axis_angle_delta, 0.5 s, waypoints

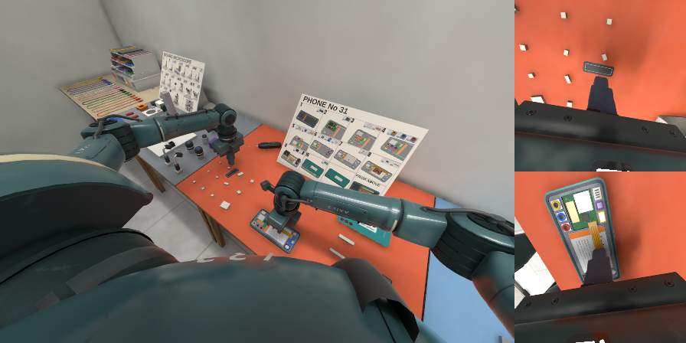R 359 91 26, 0 1 -100, 99 -16 0, 0. L 503 376 64, 0 0 -100, 96 -29 0, 0. Base. Head 28 47. Camera 99 38 558, 60 32 -73, 47 -88 0

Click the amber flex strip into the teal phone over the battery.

right position: 0.3 0.1 -1.1; rotation: -0.74 0.38 -0.55 0.1; gripper: 0.0
left position: 0.0 0.0 0.0
base: 0.0 0.0 0.0
